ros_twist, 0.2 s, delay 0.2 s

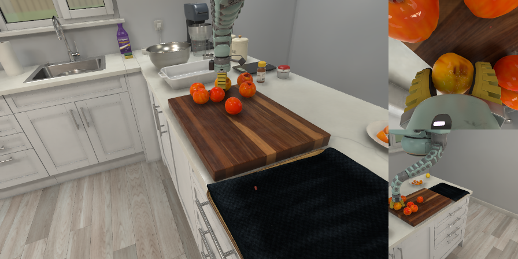R 141 -410 72, 0 0 -100, 50 86 0, 66. Camera 548 439 433, -25 -81 -53, -94 33 -8

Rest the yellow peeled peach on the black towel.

twist: {linear: {x: 0.000, y: 0.000, z: 0.000}, angular: {x: 0.00, y: 0.00, z: 0.00}}
gripper: {position: 0.056}
